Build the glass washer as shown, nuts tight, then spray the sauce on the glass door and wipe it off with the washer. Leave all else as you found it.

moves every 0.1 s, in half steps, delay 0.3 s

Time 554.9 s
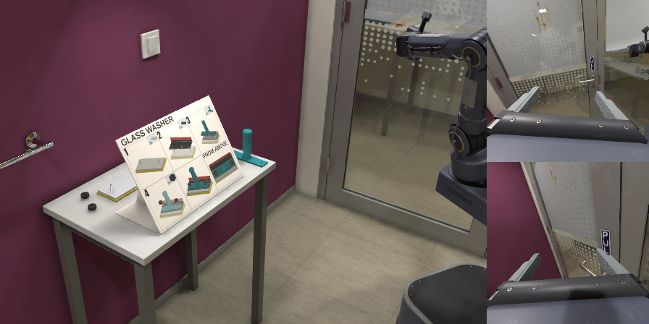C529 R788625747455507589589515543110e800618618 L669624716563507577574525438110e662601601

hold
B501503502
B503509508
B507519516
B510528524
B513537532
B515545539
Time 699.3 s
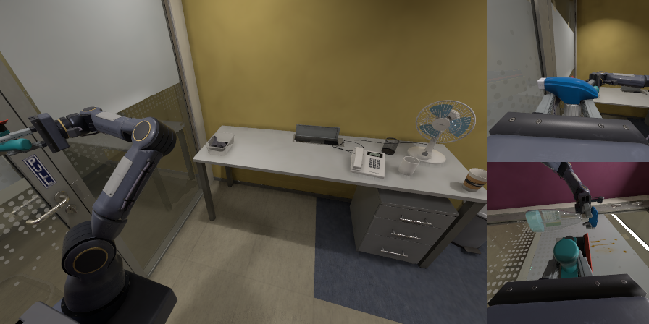C535 R326562374434499425500400501030e432562379 L304539334509501600599511491047e304559200

L487498442500508500500
L489498447500508500500
L492496461500508500500e483534481
L499496478
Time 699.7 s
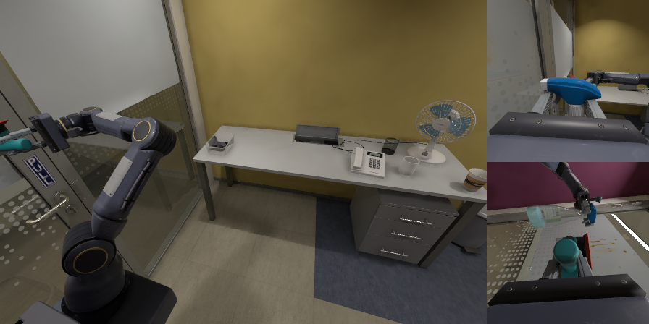C535 R326562374434499425500400501030e432562379 L302539327512502599599511488057e303563196

hold
hold
L503498499501500498478
hold
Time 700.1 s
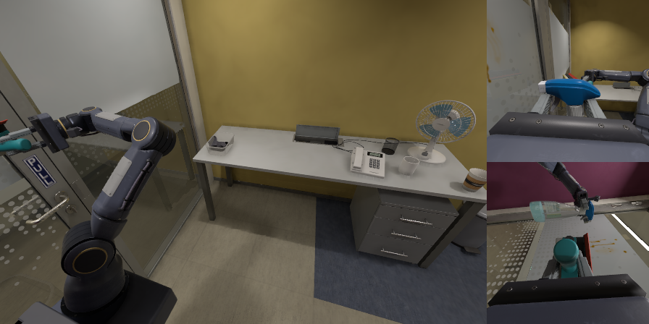C535 R326562374434499425500400501030e432562379 L300539320516502599598511484057e300570191

hold
hold
hold
hold
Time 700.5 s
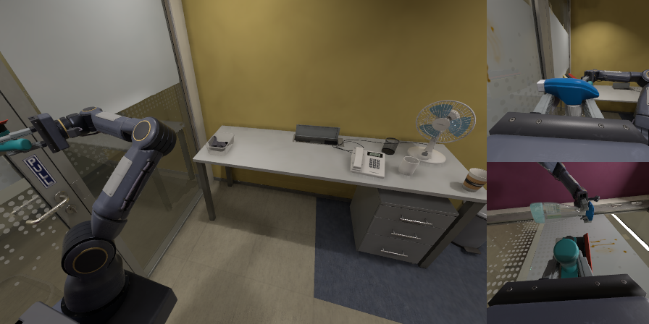C535 R326562374434499425500400501030e432562379 L300539321516502599598511484052e300570192

hold
L506490481500502500510
L507478463500504500505
L510466441501508498500
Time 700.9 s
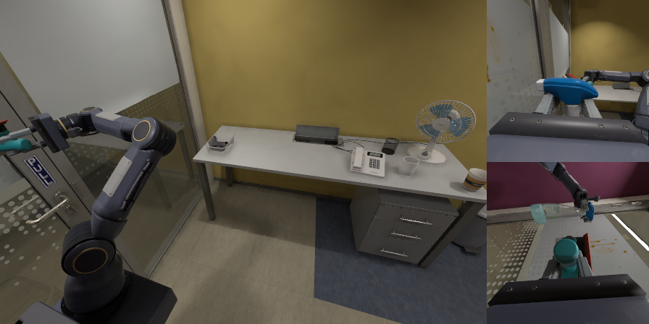C535 R326562374434499425500400501030e432562379 L300539321516501599598511484047e300570192

R501496494 L512458426500512496500
R488496481499504502500 L512456422500512496500e506522473
R471494465497508501500 L513454420499512497500e504522477
R452492447496512502500 L514452418499512497500
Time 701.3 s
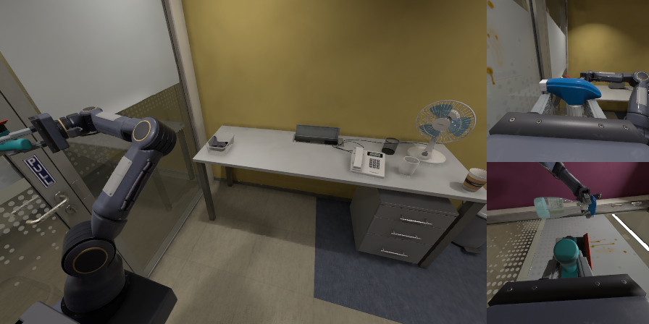C535 R326561374434499425500400501030e433562379 L301534312520501598597510480057e301571188

R439492433496514502500 L512456422500512496500
R433492427496516502500 L511464437502510497500
R433490427495516501500 L508474454501508498500
R432490426495516501500 L508484474
